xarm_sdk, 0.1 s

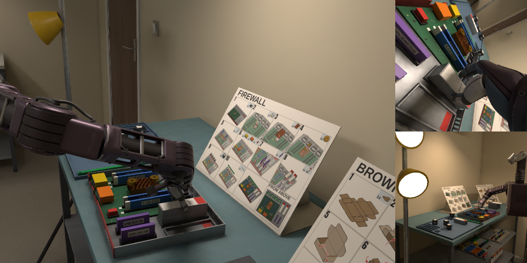R 348 -536 52, 30 -16 -94, 47 88 0, 31, tips 13 17 105, 20 61 105, 5 61 106, -8 35 47, -18 35 43. Base. Camera -286 -1088 554, 73 59 -34, 64 -77 4
arm.set_servo_cartesian([347.8, -535.9, 51.9, -180.0, 19.7, 152.2])
arm.set_gripper_position(324)
arm.move_thumb(13.2, 17.4, 104.6)
arm.move_index(20.4, 60.6, 105.1)
arm.move_middle(5.3, 60.7, 105.6)
arm.move_ring(-8.1, 35.1, 46.9)
arm.move_little(-18.3, 35.0, 42.8)
base.move(0.0, 0.0, 0.0)

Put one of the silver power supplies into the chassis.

arm.set_servo_cartesian([348.5, -535.8, 47.2, -180.0, 19.6, 152.2])
arm.set_gripper_position(170)
arm.move_thumb(14.8, 38.8, 98.5)
arm.move_index(19.2, 49.8, 102.4)
arm.move_middle(4.9, 50.1, 101.8)
arm.move_ring(-8.2, 34.4, 47.5)
arm.move_little(-18.1, 35.0, 42.8)
base.move(0.0, 0.1, 0.0)
